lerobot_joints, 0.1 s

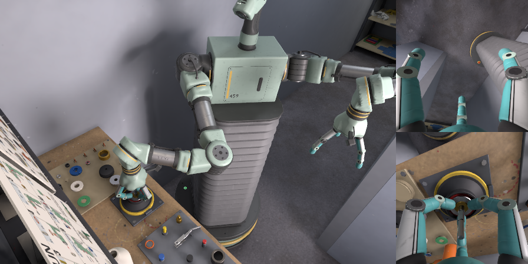R joints 69 -14 81 115 62 128 47, 377 -433 41, 0 0 -100, 98 -19 0, 27, tips 0 -22 132, 18 10 132, -19 10 132. L joints 109 51 -86 118 -115 126 -65, 404 240 261, 0 0 -100, 0 -100 0, 142, tips 0 82 147, 71 -41 147, -71 -41 147. Torso joints 385. Base. Camera 974 -329 929, -71 13 -69, 12 99 5
{"right_j1.pos": 69.4, "right_j2.pos": -13.7, "right_j3.pos": 80.8, "right_j4.pos": 115.0, "right_j5.pos": 61.5, "right_j6.pos": 127.7, "right_j7.pos": 47.5, "right_grip.pos": 19, "right_thumb_x.pos": 0.0, "right_thumb_y.pos": -22.3, "right_thumb_z.pos": 131.9, "right_index_x.pos": 18.1, "right_index_y.pos": 9.6, "right_index_z.pos": 132.0, "right_middle_x.pos": -18.9, "right_middle_y.pos": 9.8, "right_middle_z.pos": 132.1, "left_j1.pos": 109.1, "left_j2.pos": 51.4, "left_j3.pos": -85.8, "left_j4.pos": 118.4, "left_j5.pos": -114.6, "left_j6.pos": 125.7, "left_j7.pos": -64.8, "left_grip.pos": 100, "left_thumb_x.pos": 0.0, "left_thumb_y.pos": 82.0, "left_thumb_z.pos": 146.6, "left_index_x.pos": 71.1, "left_index_y.pos": -41.0, "left_index_z.pos": 146.5, "left_middle_x.pos": -71.1, "left_middle_y.pos": -41.0, "left_middle_z.pos": 146.5, "t1.pos": 385.4, "forward.pos": 0.0, "left.pos": 0.0, "turn_left.pos": 0.0}

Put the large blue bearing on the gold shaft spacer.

{"right_j1.pos": 69.4, "right_j2.pos": -13.8, "right_j3.pos": 80.7, "right_j4.pos": 115.0, "right_j5.pos": 61.5, "right_j6.pos": 127.7, "right_j7.pos": 47.4, "right_grip.pos": 22, "right_thumb_x.pos": 0.0, "right_thumb_y.pos": -23.7, "right_thumb_z.pos": 132.8, "right_index_x.pos": 19.9, "right_index_y.pos": 10.5, "right_index_z.pos": 132.1, "right_middle_x.pos": -20.1, "right_middle_y.pos": 11.1, "right_middle_z.pos": 132.1, "left_j1.pos": 109.1, "left_j2.pos": 51.4, "left_j3.pos": -85.8, "left_j4.pos": 118.4, "left_j5.pos": -114.6, "left_j6.pos": 125.7, "left_j7.pos": -64.8, "left_grip.pos": 100, "left_thumb_x.pos": 0.0, "left_thumb_y.pos": 82.0, "left_thumb_z.pos": 146.6, "left_index_x.pos": 71.1, "left_index_y.pos": -41.0, "left_index_z.pos": 146.5, "left_middle_x.pos": -71.1, "left_middle_y.pos": -41.1, "left_middle_z.pos": 146.5, "t1.pos": 385.4, "forward.pos": 0.1, "left.pos": 0.2, "turn_left.pos": 0.0}
